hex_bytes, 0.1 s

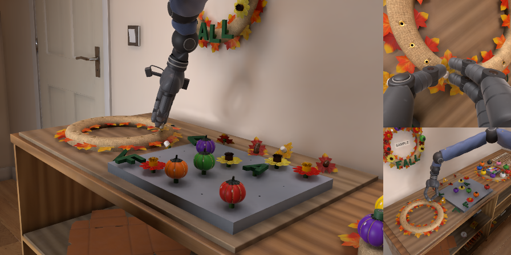R -93 286 1252, -29 94 21, 0 -22 98, 2, tips 0 -12 176, 15 11 177, -15 13 177. Camera 372, 1 24 97, 100 -3 0

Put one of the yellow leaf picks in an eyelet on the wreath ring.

7F27F2831800800800FF0800800800800800800800800800
